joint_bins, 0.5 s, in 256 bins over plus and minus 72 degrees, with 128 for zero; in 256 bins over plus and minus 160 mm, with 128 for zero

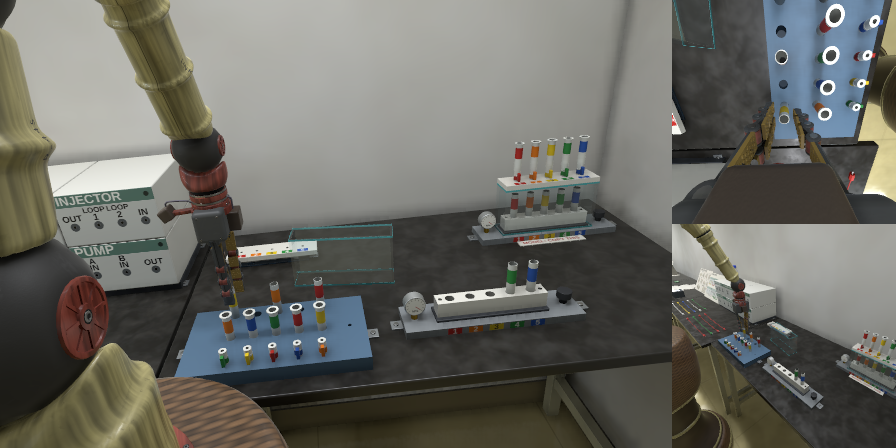R joints 20 11 40 100 0 28 86, 487 -165 892, 0 0 -100, -96 29 0, 30. Torso joints 254. Base. Camera -278 -142 1352, 86 -28 -43, -35 -93 -9

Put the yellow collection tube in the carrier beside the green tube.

128 128 128 128 128 128 128 13 128 128 128 128
